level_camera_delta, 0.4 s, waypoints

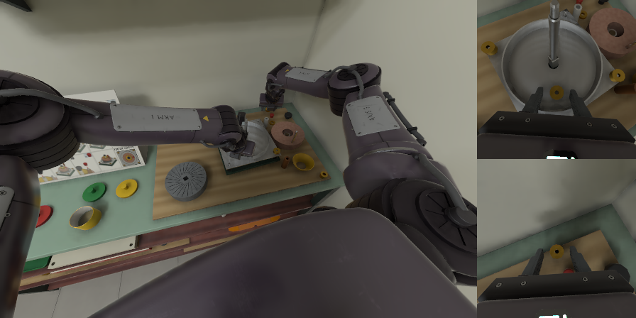R 161 547 721, 4 87 49, 100 0 -8, 52. L 16 502 396, 17 87 47, 94 0 -34, 53. Base. Head -25 54. Camera 1440, 0 82 58, 100 0 0

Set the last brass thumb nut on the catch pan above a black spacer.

R500501501501501501460 L500500499500499501460 B500500500
